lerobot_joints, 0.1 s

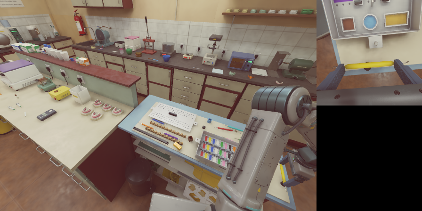R joints 17 43 -49 106 43 51 21, 360 -396 91, 1 0 -100, 95 -31 1, 103. Torso joints 553. Base. Camera 8 165 724, 75 14 -64, 18 -98 0
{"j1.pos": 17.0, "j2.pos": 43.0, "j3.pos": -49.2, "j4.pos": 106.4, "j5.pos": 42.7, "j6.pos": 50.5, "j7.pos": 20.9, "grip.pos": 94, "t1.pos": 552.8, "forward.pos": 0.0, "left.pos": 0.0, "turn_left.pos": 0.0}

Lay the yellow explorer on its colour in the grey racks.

{"j1.pos": 9.9, "j2.pos": 39.9, "j3.pos": -50.5, "j4.pos": 110.9, "j5.pos": 41.5, "j6.pos": 49.0, "j7.pos": 25.6, "grip.pos": 86, "t1.pos": 552.9, "forward.pos": 0.0, "left.pos": 0.0, "turn_left.pos": 0.0}
